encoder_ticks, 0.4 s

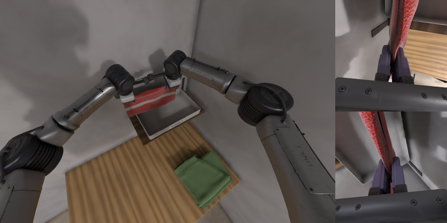R joints 92 19 -92 62 83 -73 -60, 722 -113 532, 33 9 -94, 91 23 34, 8. L joints 80 19 -71 77 58 -95 154, 665 96 531, 34 8 -94, -92 -19 -35, 8. Torso joints 578. Base. Camera 233 -14 960, 59 -11 -80, -19 -98 0
3100,2263,1006,2749,2991,1221,1366,8,2964,2264,1238,2929,2713,968,3801,8,578,0,0,2048

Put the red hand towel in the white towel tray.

3085,2247,1023,2653,2997,1248,1259,4,2971,2207,1232,2848,2683,990,3806,4,578,0,0,2048
